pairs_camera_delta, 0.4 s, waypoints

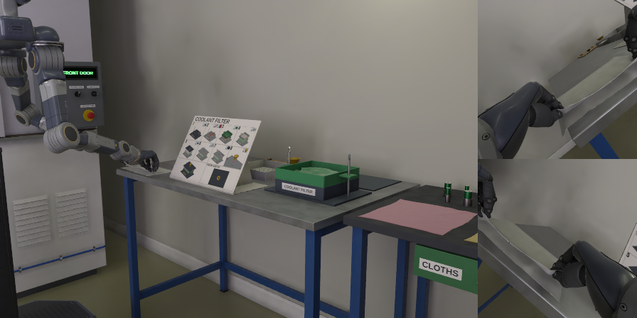R -406 44 2010, 22 75 62, 45 -65 62, 0, tips 12 44 124, 21 46 124, 2 50 127, -13 47 122, -27 49 109. L -565 17 2181, 51 80 33, -72 60 -34, 0, tips 13 -46 124, 22 -52 126, 3 -51 125, -13 -47 122, -28 -49 109. Base. Camera 1270, -1 -99 -17

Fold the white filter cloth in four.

R: position x=-5 y=+0 z=-4 grip=+1 thumb thumb_x=+10 thumb_y=+42 thumb_z=-27 index index_x=-4 index_y=-23 index_z=-13 middle middle_x=+3 middle_y=-16 middle_z=-10 ring ring_x=+0 ring_y=+0 ring_z=+0 little little_x=+0 little_y=+0 little_z=+0 | L: position x=-6 y=+0 z=-5 thumb thumb_x=+9 thumb_y=-42 thumb_z=-27 index index_x=-3 index_y=+27 index_z=-14 middle middle_x=+2 middle_y=+13 middle_z=-7 ring ring_x=+0 ring_y=+0 ring_z=+0 little little_x=+0 little_y=-1 little_z=+0 | base forward=+0 left=+0 turn_left=+0.0
